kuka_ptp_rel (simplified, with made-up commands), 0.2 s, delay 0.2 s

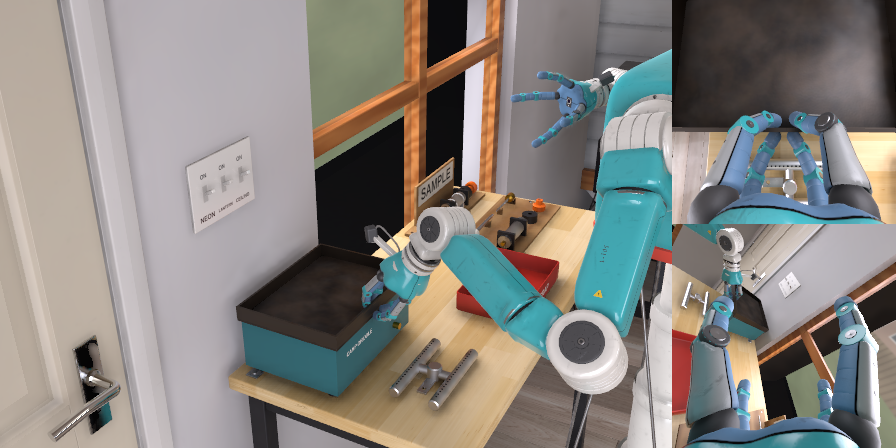R joints 22 26 -26 141 55 -51 83, 341 -11 349, 34 94 -7, 94 -33 9, 126, tips 0 -73 123, 72 0 123, 0 72 123, -72 0 123. L joints -16 46 12 130 -144 78 -18, 359 475 119, 57 11 -82, 70 -58 41, 18, tips 0 17 124, 13 0 124, 0 -14 124, -14 0 124. Torso joints 565. Base. Camera -397 1367 824, 62 -66 -42, -74 -67 -4

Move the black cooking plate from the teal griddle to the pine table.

R: PTP_REL {A1 -0.06, A2 0.03, A3 0.02, A4 0.09, A5 0.00, A6 0.00, A7 0.01}
L: PTP_REL {A1 -0.06, A2 -0.01, A3 0.02, A4 0.10, A5 -0.03, A6 0.03, A7 0.03}
L: GRIP(0.0)
L: SET_thumb({thumb_x 0.0, thumb_y -24.2, thumb_z -21.6})
L: SET_index({index_x -29.3, index_y 0.0, index_z -35.4})
L: SET_middle({middle_x 0.0, middle_y 29.5, middle_z -36.3})
L: SET_ring({ring_x 29.6, ring_y 0.0, ring_z -36.6})
